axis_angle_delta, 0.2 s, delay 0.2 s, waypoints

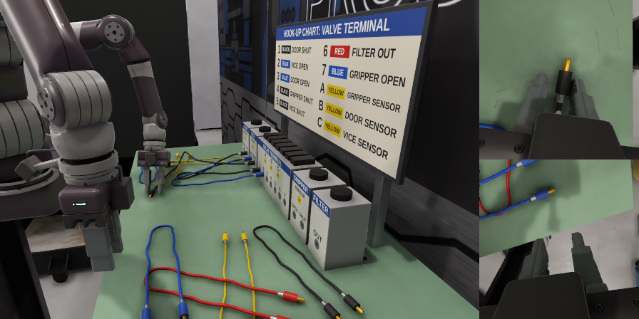R 248 -432 164, 0 0 -100, -18 -98 0, 30. L 295 86 17, -11 -39 -91, -97 26 0, 30. Base. Camera 345 -841 448, 23 91 -35, 97 -25 -1

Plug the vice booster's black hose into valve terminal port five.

right position: 0.1 0.0 0.0; rotation: -0.58 -0.76 0.29 0.4
left position: -0.2 -0.1 -0.3; rotation: 0.89 0.20 0.41 0.1; gripper: 0.0
base: 0.0 0.0 0.0
